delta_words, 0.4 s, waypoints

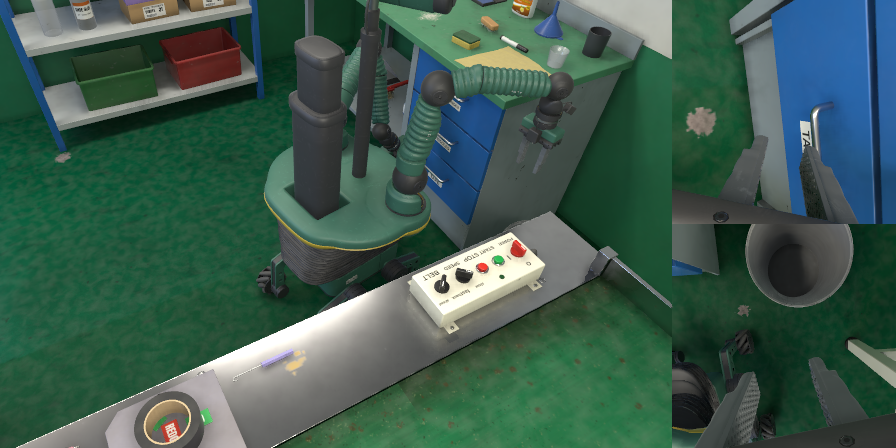R 605 965 1205, 0 100 0, 62 0 -78, 49. L 348 1400 1753, 51 80 33, 82 -56 9, 33. Base. Camera 1567, 2 72 70, 100 -3 0

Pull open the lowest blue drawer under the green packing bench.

R right 20 up 39 near 33 tipaway 0 L right 38 up 10 near 22 tipnear 8 ccw 12 tipright 17
